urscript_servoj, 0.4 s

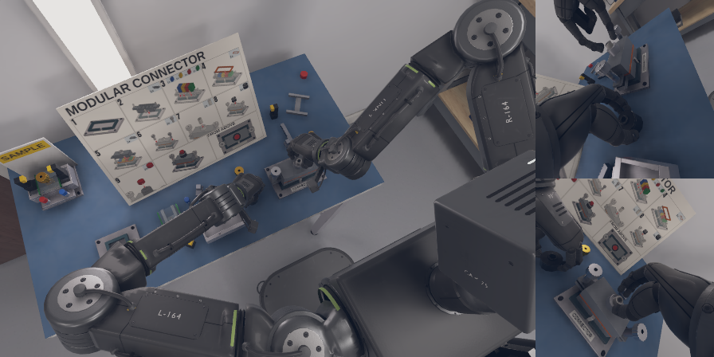R joints 118 13 -127 131 50 -63 118, 404 -4 950, 2 -3 -100, 97 24 2, 21, tips 13 22 105, 20 57 106, 6 56 105, -8 34 51, -18 33 47. L joints 95 60 -125 129 54 -30 26, 390 136 872, 0 0 -100, -52 85 0, 32, tips 13 -17 105, 20 -61 105, 6 -61 105, -8 -34 55, -18 -33 50. Torso joints 725. Base. Camera 151 245 1711, 30 -19 -94, -44 -90 4
servoj([2.0522, 0.2341, -2.2215, 2.2918, 0.8658, -1.1064, 2.0606]) # right
rq_move(187) # right
set_thumb([0.013, 0.022, 0.105]) # right
set_index([0.020, 0.057, 0.106]) # right
set_middle([0.006, 0.056, 0.105]) # right
set_ring([-0.008, 0.034, 0.051]) # right
set_little([-0.018, 0.033, 0.047]) # right
servoj([1.6496, 1.0464, -2.1812, 2.2531, 0.9407, -0.5191, 0.4571]) # left
rq_move(155) # left
set_thumb([0.013, -0.017, 0.105]) # left
set_index([0.020, -0.061, 0.105]) # left
set_middle([0.006, -0.061, 0.105]) # left
set_ring([-0.008, -0.034, 0.055]) # left
set_little([-0.018, -0.033, 0.050]) # left
set_torso([0.725])
set_base([0.000, 0.000, 0.0000])

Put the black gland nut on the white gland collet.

servoj([2.1272, 0.3323, -2.2548, 2.1830, 1.0025, -1.0400, 1.9430]) # right
rq_move(164) # right
set_thumb([0.013, 0.019, 0.105]) # right
set_index([0.020, 0.060, 0.106]) # right
set_middle([0.006, 0.060, 0.105]) # right
set_ring([-0.008, 0.033, 0.053]) # right
set_little([-0.018, 0.033, 0.050]) # right
servoj([1.6552, 1.0473, -2.1817, 2.2554, 0.9479, -0.5217, 0.4541]) # left
rq_move(205) # left
set_thumb([0.014, -0.026, 0.104]) # left
set_index([0.019, -0.058, 0.105]) # left
set_middle([0.005, -0.056, 0.104]) # left
set_ring([-0.008, -0.034, 0.053]) # left
set_base([0.000, 0.000, 0.0003])
